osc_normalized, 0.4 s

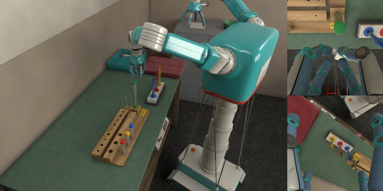R 359 -110 478, 0 0 -100, -19 98 0, 126, tips 0 -73 123, 72 0 123, 0 72 123, -72 0 123. L 429 342 291, -2 -1 -100, 91 -42 -1, 16, tips 0 14 123, 15 0 123, 0 -15 123, -15 0 123. Base. Camera -255 1131 903, 51 -63 -59, -78 -63 -1

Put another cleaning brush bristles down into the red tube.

[0.000, 0.000, 0.000, 0.000, 0.000, 0.000, -1.00, 0.000, 0.000, 0.000, 0.000, 0.000, 0.000, 0.000, 0.000, 0.000, 0.000, 0.000, 0.000, -0.108, 0.564, -0.089, 0.006, -0.012, -0.001, 0.74, 0.000, 0.000, 0.000, 0.000, 0.000, 0.000, 0.000, 0.000, 0.000, 0.000, 0.000, 0.000, 0.000, 0.000, 0.000]
